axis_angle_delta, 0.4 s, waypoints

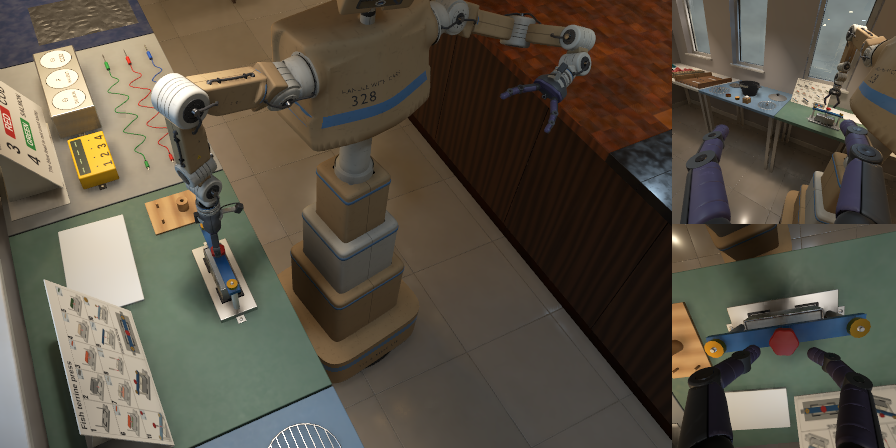R 72 -530 187, 0 0 -100, 93 -36 0, 55, tips 0 -36 146, 0 35 147. L 348 300 449, 17 -97 -14, -96 -20 19, 126, tips 0 75 146, 0 -74 147. Base. Camera 1051 -881 1528, -49 38 -78, 59 81 3

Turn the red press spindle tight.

right position: 0.0 0.2 5.3; rotation: 0.97 -0.23 0.11 0.2; gripper: 5.4; thumb: 0.0 0.0 0.0; index: 0.0 0.0 0.0
left position: 0.0 0.1 0.0
base: 0.0 0.0 0.0
